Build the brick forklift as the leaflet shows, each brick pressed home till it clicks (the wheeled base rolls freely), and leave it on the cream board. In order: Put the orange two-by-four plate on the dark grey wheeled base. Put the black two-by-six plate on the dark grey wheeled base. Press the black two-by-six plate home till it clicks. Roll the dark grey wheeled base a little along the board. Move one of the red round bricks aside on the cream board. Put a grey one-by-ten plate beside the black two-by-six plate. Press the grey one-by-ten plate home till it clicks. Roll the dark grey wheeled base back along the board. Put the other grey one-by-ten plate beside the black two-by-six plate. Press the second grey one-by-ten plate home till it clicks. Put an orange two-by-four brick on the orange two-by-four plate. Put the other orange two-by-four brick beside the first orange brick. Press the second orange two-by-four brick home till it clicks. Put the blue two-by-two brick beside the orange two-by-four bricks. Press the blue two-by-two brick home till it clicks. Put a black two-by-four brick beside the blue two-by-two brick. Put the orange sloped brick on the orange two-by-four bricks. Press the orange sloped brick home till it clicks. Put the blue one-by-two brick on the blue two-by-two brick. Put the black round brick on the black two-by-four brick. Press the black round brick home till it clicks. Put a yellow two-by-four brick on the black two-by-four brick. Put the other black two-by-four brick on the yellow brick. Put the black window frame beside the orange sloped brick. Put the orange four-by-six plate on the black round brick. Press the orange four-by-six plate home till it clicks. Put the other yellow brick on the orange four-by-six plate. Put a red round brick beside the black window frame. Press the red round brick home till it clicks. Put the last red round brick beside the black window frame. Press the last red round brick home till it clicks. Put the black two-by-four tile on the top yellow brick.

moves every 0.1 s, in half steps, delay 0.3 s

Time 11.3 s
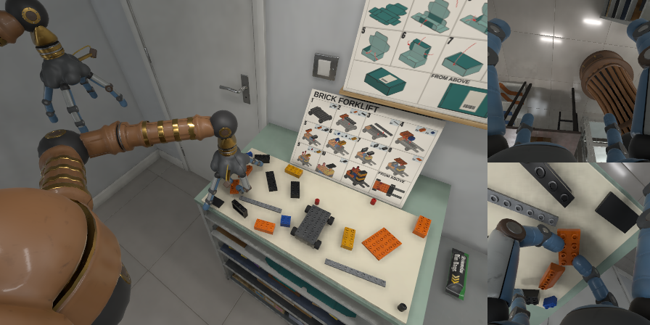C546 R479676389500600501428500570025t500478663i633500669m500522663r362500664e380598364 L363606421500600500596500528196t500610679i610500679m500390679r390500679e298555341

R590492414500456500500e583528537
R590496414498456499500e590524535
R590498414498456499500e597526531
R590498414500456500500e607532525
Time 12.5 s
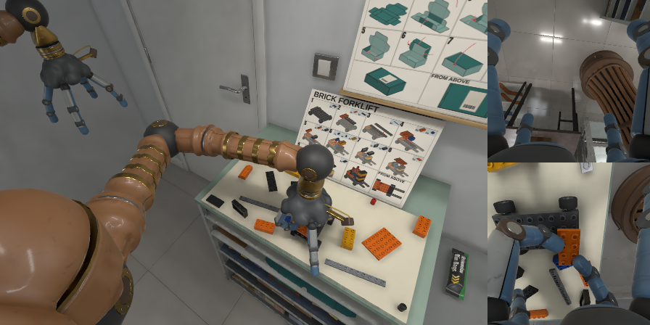C546 R532672340499600501401499488025t500478663i633500669m500522663r362500664e438610379 L364605421500600500596500528196t500610679i610500679m500390679r390500679e298555341

hold
hold
R499502498
R498504499498498499500
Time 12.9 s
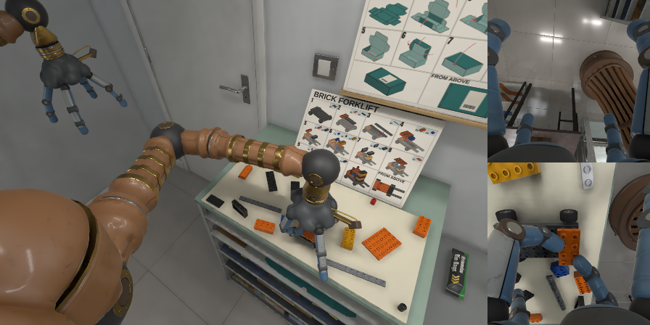C546 R533673339500600500401500485025t500478663i633500669m500522663r362500664e438611379 L363606421500600500596500528196t500610679i610500679m500390679r390500679e298555341

R498504499
R499502498
hold
hold
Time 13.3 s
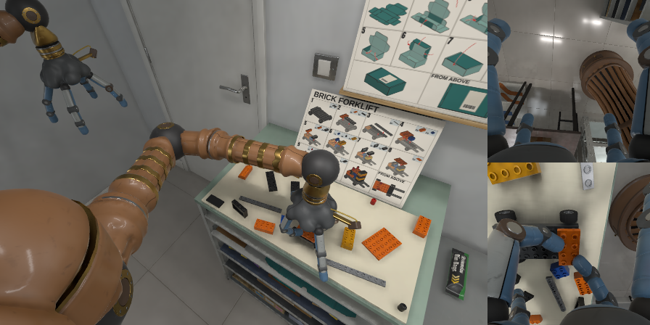C546 R533674339500600499401500485025t500478663i633500669m500522663r362500664e438612379 L364606421500600500596500528196t500610679i610500679m500390679r390500679e298555341

hold
R501500498
R501502498
R501504498
R499504498
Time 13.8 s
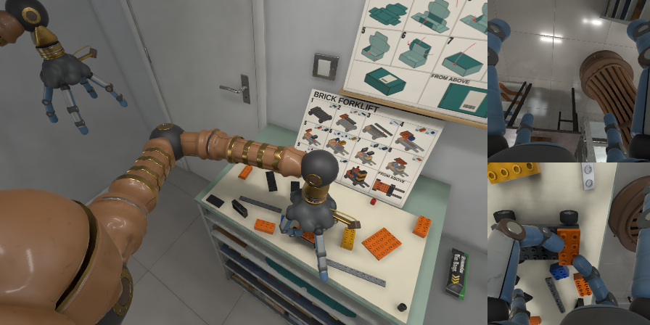C546 R533675339500600499401500485025t500478663i633500669m500522663r362500664e438612379 L364605421500600500596500528196t500610679i610500679m500390679r390500679e298555341

R499506498
R499512498499500502500
R499516498
R499520498
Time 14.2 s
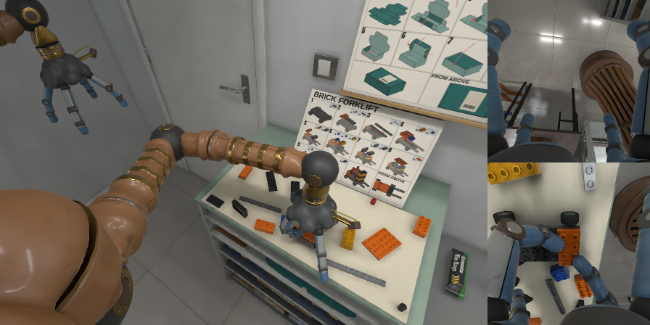C546 R533676339500600499401500485025t500478662i633500669m500523662r362500664e438612378 L363605421500600500596500528196t500610679i610500679m500390679r390500679e298555341

R499524498
R497528497
R497532497
R499534498
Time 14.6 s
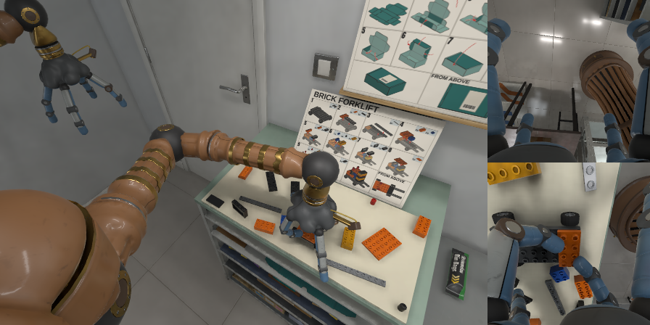C546 R533676339500600499401500484026t500478660i633500669m500524661r362500664e438613378 L363605420500600500596500528196t500610679i610500679m500390679r390500679e298555341

R498534499
hold
hold
R499526498
